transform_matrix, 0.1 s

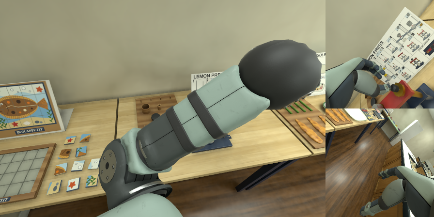R 444 -220 1182, 0 0 -100, 91 -42 0, 81, tips 13 -8 103, 20 86 105, 5 88 106, -9 34 55. L 578 343 1157, -1 9 -100, -26 -96 -8, 22, tips 12 -22 105, 20 -57 105, 5 -57 105, -9 -34 55. Base. Head 65 46. Camera 88 73 1552, 29 63 -72, 91 -42 0
right matrix: 0.423 0.906 0.000 0.444 0.906 -0.423 -0.001 -0.220 -0.001 0.001 -1.000 1.182; gripper: 0.081; thumb: 0.013 -0.008 0.103; index: 0.020 0.086 0.105; middle: 0.005 0.088 0.106; ring: -0.009 0.034 0.055
left matrix: 0.965 -0.264 -0.014 0.578 -0.261 -0.961 0.090 0.343 -0.037 -0.083 -0.996 1.157; gripper: 0.022; thumb: 0.012 -0.022 0.105; index: 0.020 -0.057 0.105; middle: 0.005 -0.057 0.105; ring: -0.009 -0.034 0.055
base: 0.000 0.000 0.000
head: 1.137 0.809

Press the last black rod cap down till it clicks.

right matrix: 0.423 0.906 0.001 0.444 0.906 -0.423 -0.001 -0.221 -0.001 0.001 -1.000 1.182; index: 0.020 0.088 0.106; middle: 0.005 0.088 0.105; ring: -0.009 0.033 0.055
left matrix: 0.965 -0.263 -0.014 0.578 -0.261 -0.961 0.091 0.343 -0.037 -0.084 -0.996 1.148; thumb: 0.012 -0.021 0.105
